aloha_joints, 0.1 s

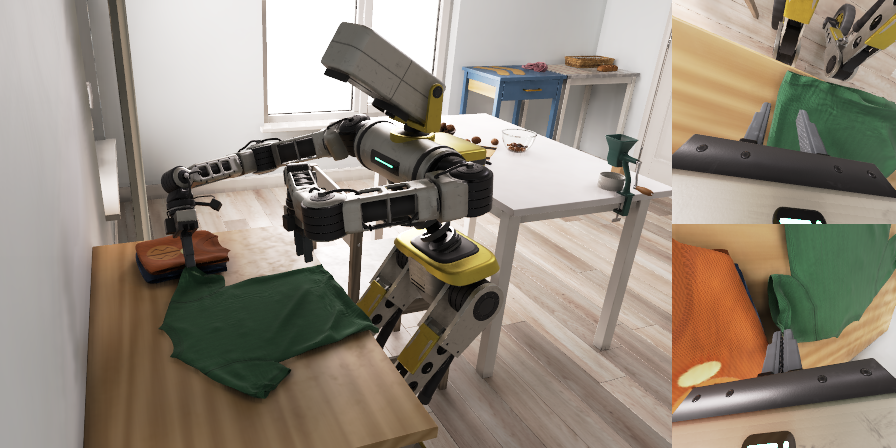R joints 60 47 -60 78 -81 76 -156, 522 -203 49, 5 56 -83, 2 83 56, 3. L joints 82 -12 -95 95 -93 89 -71, 250 -128 51, -7 5 -100, -1 100 5, 37. Torso joints 292. Base. Camera 803 1041 710, -44 -80 -41, -88 47 3
[1.433, -0.211, -1.660, 1.665, -1.631, 1.555, -1.245, 0.34, 1.053, 0.813, -1.054, 1.358, -1.415, 1.319, -2.720, 0.02, 0.292, 0.000, 0.000, 0.000]

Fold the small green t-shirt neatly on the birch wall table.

[1.421, -0.213, -1.675, 1.667, -1.643, 1.543, -1.237, 0.34, 1.053, 0.813, -1.054, 1.357, -1.414, 1.319, -2.720, 0.01, 0.292, 0.000, 0.000, 0.000]
